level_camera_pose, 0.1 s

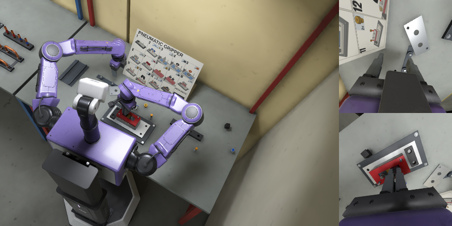R -43 1429 728, -5 100 -8, -70 2 72, 9. L -102 1463 1007, 0 100 0, -50 0 -87, 66. Base. Camera 1547, 12 88 45, 99 -13 0
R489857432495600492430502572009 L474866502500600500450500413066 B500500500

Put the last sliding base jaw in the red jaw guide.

R489858432500600501430499572000
